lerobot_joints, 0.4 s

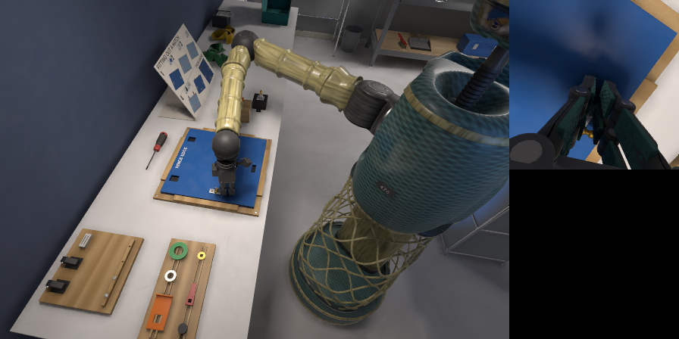R joints 100 79 71 131 -95 -82 -95, 526 -372 50, 0 0 -100, 55 84 0, 10. Torso joints 674. Base. Camera 828 136 873, -41 -49 -77, -81 59 5
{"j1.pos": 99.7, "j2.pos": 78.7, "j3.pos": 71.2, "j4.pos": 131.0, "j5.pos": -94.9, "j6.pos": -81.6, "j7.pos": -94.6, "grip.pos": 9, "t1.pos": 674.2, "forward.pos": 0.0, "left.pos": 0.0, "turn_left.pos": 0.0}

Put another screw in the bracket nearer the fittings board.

{"j1.pos": 96.6, "j2.pos": 77.6, "j3.pos": 74.6, "j4.pos": 130.5, "j5.pos": -95.0, "j6.pos": -81.8, "j7.pos": -63.7, "grip.pos": 0, "t1.pos": 676.2, "forward.pos": 0.0, "left.pos": 0.0, "turn_left.pos": 0.0}
